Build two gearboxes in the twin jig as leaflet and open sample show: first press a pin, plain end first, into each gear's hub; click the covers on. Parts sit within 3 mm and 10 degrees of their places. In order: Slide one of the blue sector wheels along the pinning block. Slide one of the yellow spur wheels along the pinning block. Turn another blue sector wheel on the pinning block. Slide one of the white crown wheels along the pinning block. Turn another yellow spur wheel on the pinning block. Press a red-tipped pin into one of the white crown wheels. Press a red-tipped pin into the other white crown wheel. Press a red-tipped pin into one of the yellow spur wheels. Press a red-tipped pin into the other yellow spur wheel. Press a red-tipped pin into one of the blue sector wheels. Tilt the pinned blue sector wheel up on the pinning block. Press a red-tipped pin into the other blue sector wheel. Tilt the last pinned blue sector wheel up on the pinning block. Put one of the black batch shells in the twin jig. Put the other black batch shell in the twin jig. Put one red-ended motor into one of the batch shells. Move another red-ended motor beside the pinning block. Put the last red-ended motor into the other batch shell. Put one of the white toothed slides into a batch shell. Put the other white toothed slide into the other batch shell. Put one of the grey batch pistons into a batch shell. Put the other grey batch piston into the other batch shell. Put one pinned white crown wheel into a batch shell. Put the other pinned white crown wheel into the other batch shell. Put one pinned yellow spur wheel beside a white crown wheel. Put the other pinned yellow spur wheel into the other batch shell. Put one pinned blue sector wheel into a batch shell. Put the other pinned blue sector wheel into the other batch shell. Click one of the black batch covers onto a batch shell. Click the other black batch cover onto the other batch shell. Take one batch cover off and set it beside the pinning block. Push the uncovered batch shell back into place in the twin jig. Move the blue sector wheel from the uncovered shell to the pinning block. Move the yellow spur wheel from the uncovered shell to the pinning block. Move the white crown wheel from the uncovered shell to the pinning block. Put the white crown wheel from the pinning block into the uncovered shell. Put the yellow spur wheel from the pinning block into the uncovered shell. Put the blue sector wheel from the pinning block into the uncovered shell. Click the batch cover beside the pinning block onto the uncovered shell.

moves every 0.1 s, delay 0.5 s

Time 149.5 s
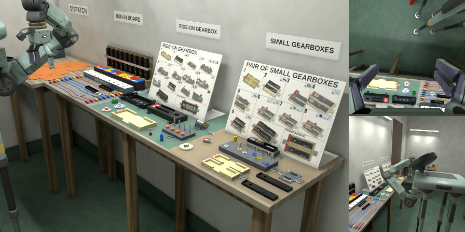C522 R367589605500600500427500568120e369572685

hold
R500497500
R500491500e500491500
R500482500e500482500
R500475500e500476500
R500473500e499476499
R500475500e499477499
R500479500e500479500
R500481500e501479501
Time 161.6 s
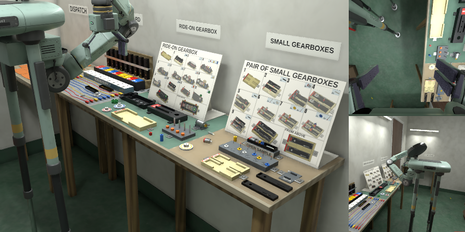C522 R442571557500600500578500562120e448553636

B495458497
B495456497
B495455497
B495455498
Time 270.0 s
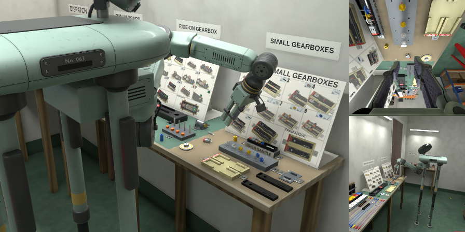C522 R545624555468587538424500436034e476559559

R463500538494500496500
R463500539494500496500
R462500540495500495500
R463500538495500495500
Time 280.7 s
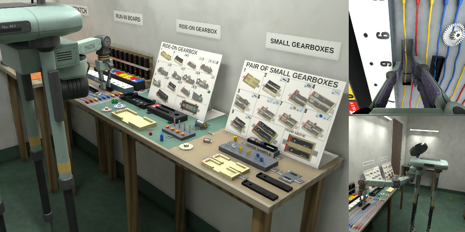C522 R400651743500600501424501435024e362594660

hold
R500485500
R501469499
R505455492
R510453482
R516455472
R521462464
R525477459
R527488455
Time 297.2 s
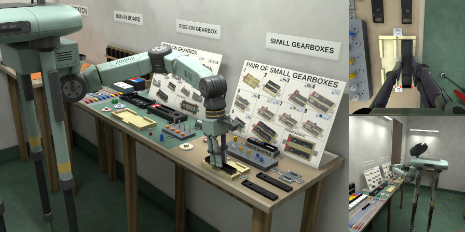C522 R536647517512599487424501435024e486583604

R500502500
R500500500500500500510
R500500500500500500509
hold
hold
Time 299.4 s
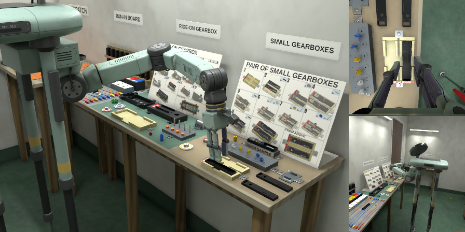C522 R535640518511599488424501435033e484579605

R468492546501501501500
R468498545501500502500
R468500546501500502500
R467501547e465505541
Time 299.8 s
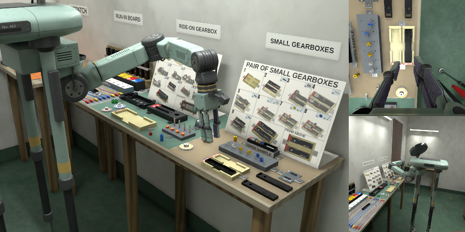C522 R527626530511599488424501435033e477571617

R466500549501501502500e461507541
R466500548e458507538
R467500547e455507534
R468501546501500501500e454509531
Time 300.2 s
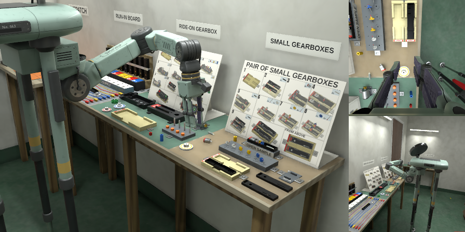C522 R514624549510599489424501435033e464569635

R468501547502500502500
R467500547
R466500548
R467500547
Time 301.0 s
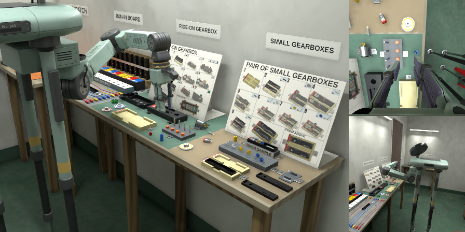C522 R486624589509599491423501436033e423577663

R467500547e439504494
R467500548e438499488
R467500547501500502500e440492483
R468501546e447494481
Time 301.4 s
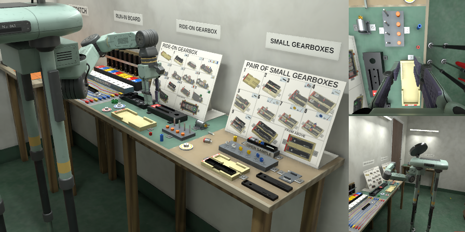C522 R472624608507599492423500437033e399585668

R468500546e452492478
R467499548501500501500e454494477
R466500548502501501500e459488474
R468500547e468494478
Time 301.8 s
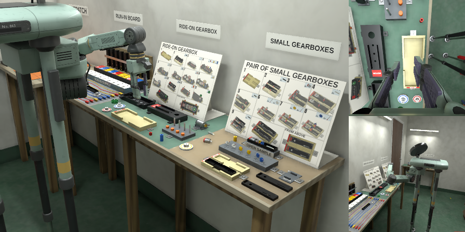C522 R458624628506600493423501437033e373586664

R469500546502500501500e473492479
R468500546e478490480
R467500547e481494483
R468500546501500501500e487500489
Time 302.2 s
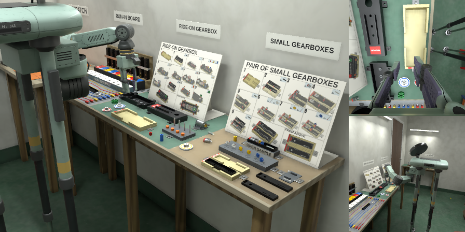C522 R445624648505600494422500437033e353583654

R467501548e490491488
R467500547502500501500e493491490
R467499547502500501500e495497494
R469500545502501501500e500501500
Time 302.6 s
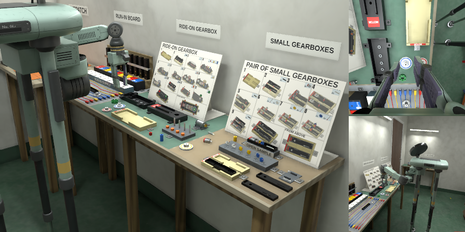C522 R431624667504600495422500437033e343581646

R469500546e502503503
R469500547502500501500
R468501547
R468501547501500501500
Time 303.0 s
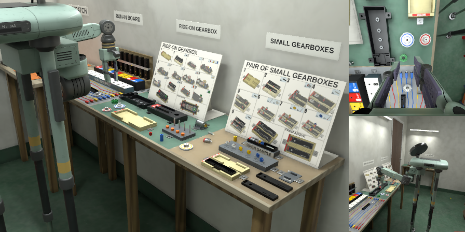C522 R417624686503600496422500437033e340579642

R469500547501500502500
R471501545502500502500
R470506546
R470513545502501501500
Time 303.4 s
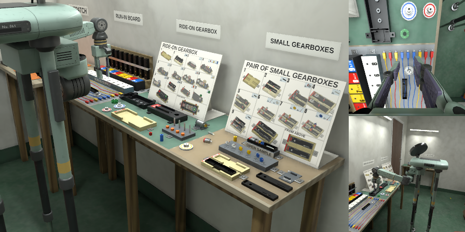C522 R404624706503600497422500438033e341581643

R475524539
R482532531502500501500
R490531519
R496523510
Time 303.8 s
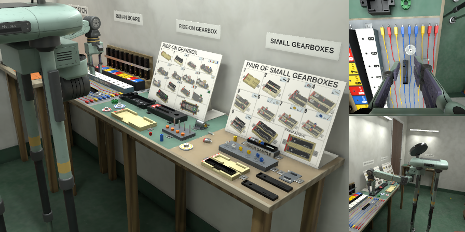C522 R390625725501600498422500438033e347582649

R500513503
hold
hold
hold
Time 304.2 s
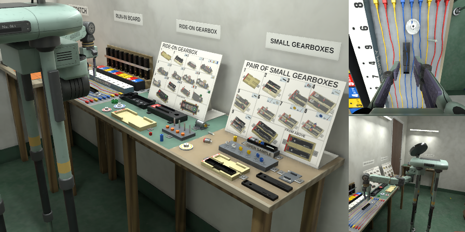C522 R381636738500600499421500438033e352587654

R500508500
R499517500
R499522500
R500522500500501500500
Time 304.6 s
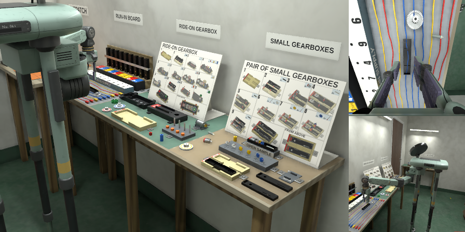C522 R381639739500600500421500438033e352589654

R501518500
R501513500
R500508500
R500506500
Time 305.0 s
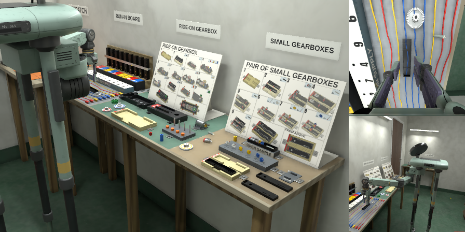C522 R380644739500600500421500438033e351592654

R500504500
hold
hold
hold
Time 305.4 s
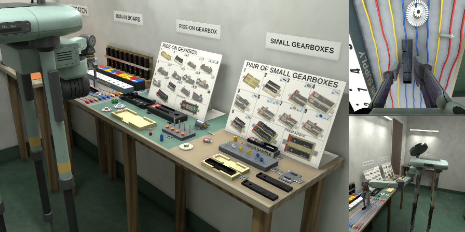C522 R381650739500600500421500439033e351595654

R500500500500500500485
hold
hold
hold
hold
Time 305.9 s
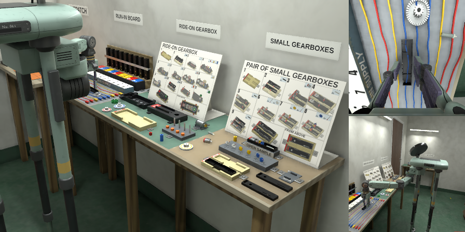C522 R381651739500600500421500439033e351595654

hold
R500500500500500500493
hold
R500500500500500500504
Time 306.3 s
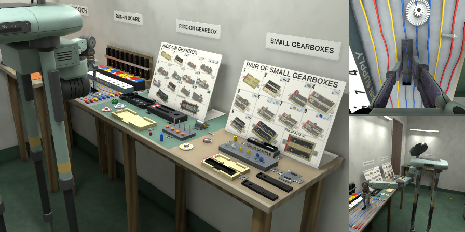C522 R381651739500600500421500439024e351595654

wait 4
R500484500
R501467499
R506454492
R513453483
R520456474
R524464468
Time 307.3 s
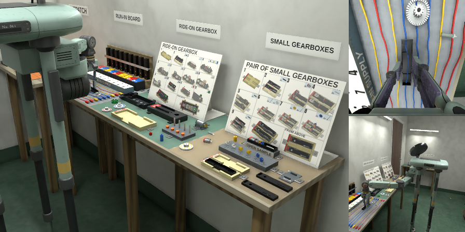C522 R381651739500600500421500439024e351594654

R530476461499499500500
R533489457
R535496454
R535499454
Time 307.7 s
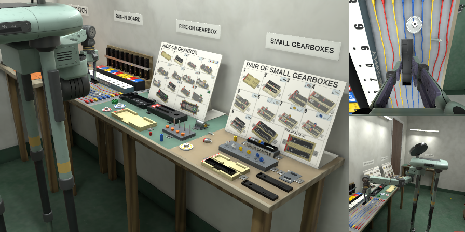C522 R384633734500600501421500439024e349585651

R535501454
R535501454
R535501455
R536500454
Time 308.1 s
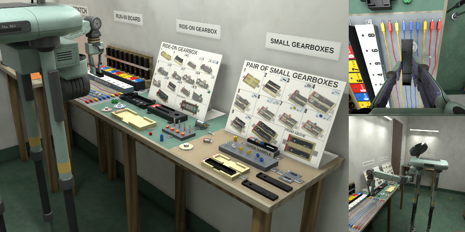C522 R397624718499600501421500438024e344580646

R537501453
R535500455
R535501455
R536500454499499499500
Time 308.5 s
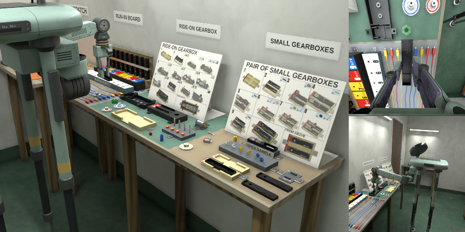C522 R411624699499600501421500438024e342578643

R536500454
R536500454
R536501454
R536500454
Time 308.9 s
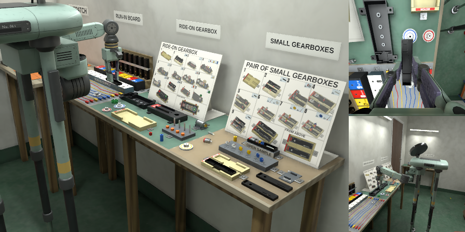C522 R426624680499600500421500438024e345576645

R536500454e535495518
R535500455e538502521
R535501455e542497518
R535500455e547498517
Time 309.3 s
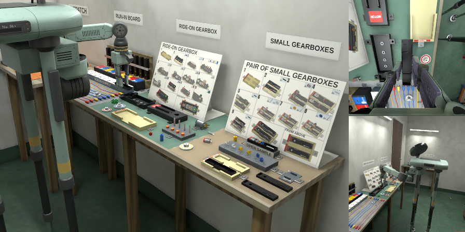C522 R440624661499600500422500437024e353571649

R536500454500499500500e554500517
R535500455e556499513
R535500455e560504511
R534500455e560503506
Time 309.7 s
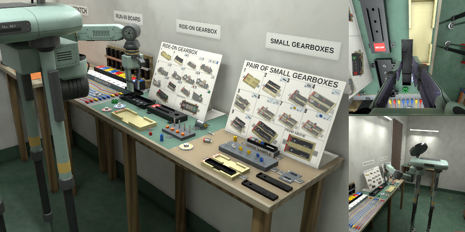C522 R455624642500600500422500437024e369569657

R535500455e563505502
R536500455e565505497
R536500454e562500491
R535500455e558495484
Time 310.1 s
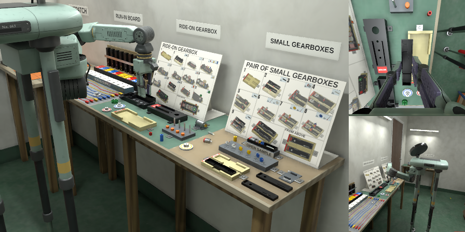C522 R470624623499600501423500437024e393568663

R535500454e560504482
R534500455e558508479
R535501455e554503474
R535500455
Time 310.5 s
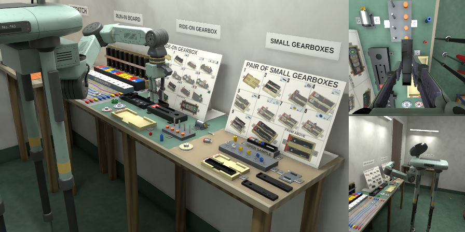C522 R485624604499600500423499437024e420569661

R535500455500499499500
R536500455
R536500455
R535499455
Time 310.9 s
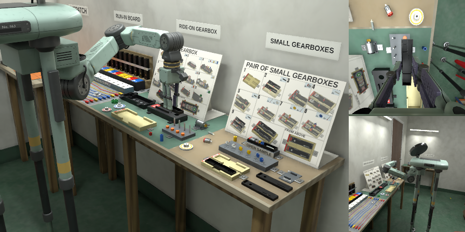C522 R499624585499600500423499437024e444570652

R535499455
R536500455
R536503456
R535507457
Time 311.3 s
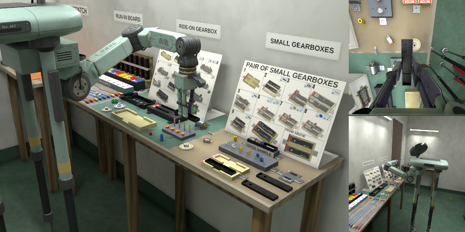C522 R514624566499600500423499436024e463568636

R532518460
R529530465
R525537471
R521538476
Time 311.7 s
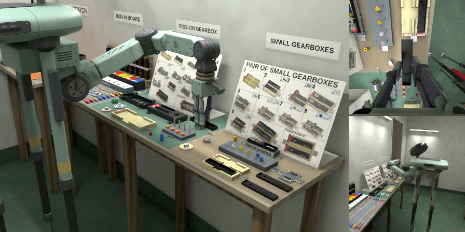C522 R528625546499600501423499436024e477570616

R513531486
R508524493
R503512499499499499500
hold
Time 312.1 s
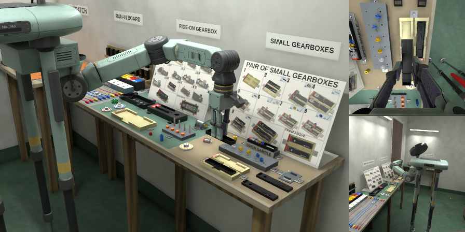C522 R541634530499600500423499436024e486577598

hold
hold
hold
hold
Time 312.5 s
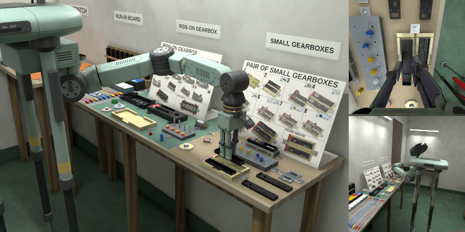C522 R546645524499600500423500436024e488583593

hold
R501503501
R501505501499499499500
R501507501
R500506500
R500506500
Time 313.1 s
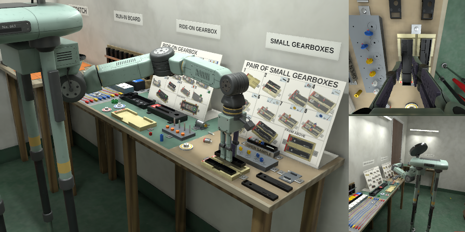C522 R546646524500600500424500435024e488583594

R500505500
R500504500
hold
hold
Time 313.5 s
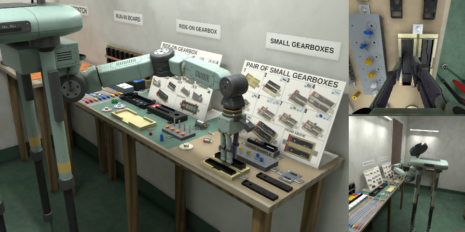C522 R546648525501600499424500435024e488584595

R500501500500500500510
R500501500500500500509
hold
hold
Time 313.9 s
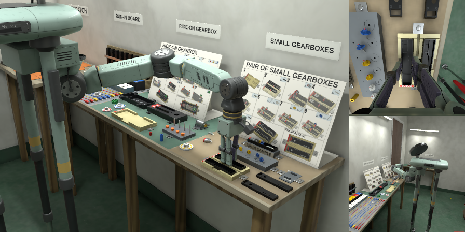C522 R546649524501600499424500435024e488585595

R500497500
R500494500
R500489500
R501486500
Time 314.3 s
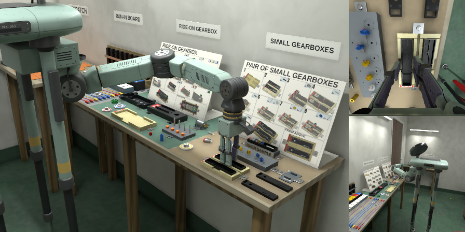C522 R546650524500600499424500435033e488585595

R501485500
R500488499
R499492500
hold
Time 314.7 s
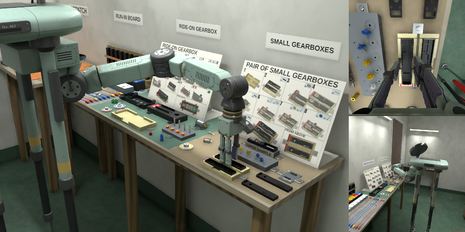C522 R546647525500600499424500435033e488584595

R500499500
hold
hold
R498493510500508500503
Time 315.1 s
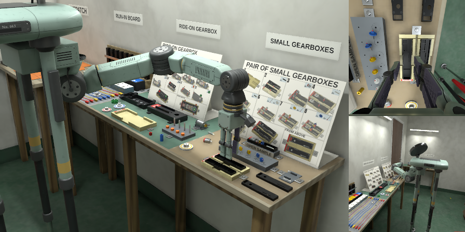C522 R546642524500600499424500435033e488581594

R495487522500516500500
R491487538500524500500
R488493548500530500500
R487497553500533500500
R487498554501533500500
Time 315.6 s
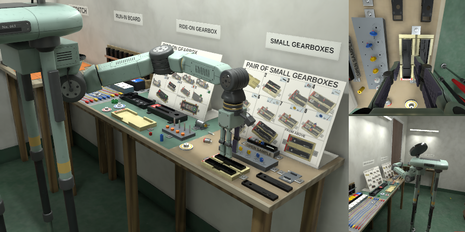C522 R546641525500600499422500438035e487581595

R487498555501533501500
R487499554501533501500
R487499553500532501500
R488500549501530501500
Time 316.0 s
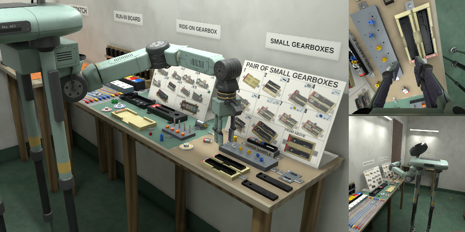C522 R541637544501600499404501473036e482579613

R491504535501523501500
R495509519501515501500
R498508507500507500500
hold
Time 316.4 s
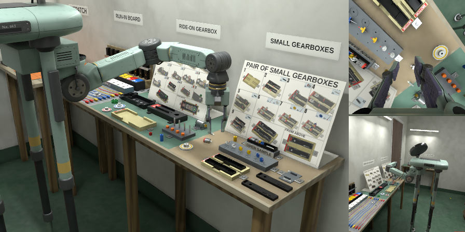C522 R536637566501600499402501520036e472580631

hold
hold
R496507492
R492515485500498500500
